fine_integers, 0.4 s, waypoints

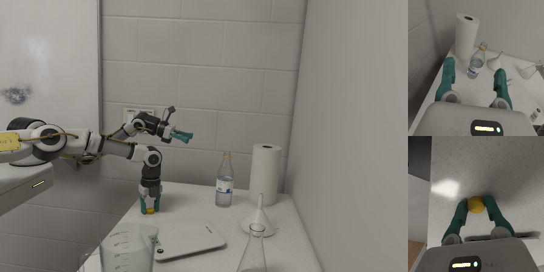R 507 191 925, 0 0 -100, 77 64 0, 30. L 604 349 1161, 97 0 -24, 0 -100 0, 72. Camera 788 -735 1402, -11 97 -21, 99 12 6
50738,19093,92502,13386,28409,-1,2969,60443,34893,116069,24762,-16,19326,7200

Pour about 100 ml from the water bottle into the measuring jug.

50652,18986,92476,13386,28409,11,2194,60427,34893,116078,24765,-15,19324,7200
